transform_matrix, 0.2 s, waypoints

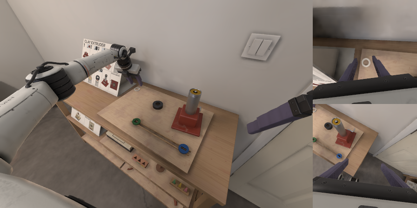R 399 -189 241, 38 7 -92, 17 -98 0, 128. L 734 390 61, 46 1 -89, 1 -100 0, 58. Base. Head 21 41. Camera 149 30 461, 71 27 -65, 35 -94 0
right matrix: 0.908 0.174 0.382 0.399 0.160 -0.985 0.068 -0.189 0.388 0.000 -0.922 0.241; gripper: 0.128
left matrix: 0.887 0.006 0.462 0.734 0.004 -1.000 0.006 0.390 0.462 -0.004 -0.887 0.061; gripper: 0.058
base: 0.000 0.000 0.000
head: 0.360 0.713

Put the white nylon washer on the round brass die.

left matrix: 0.887 0.007 0.462 0.734 0.004 -1.000 0.007 0.390 0.462 -0.004 -0.887 0.053
head: 0.361 0.713
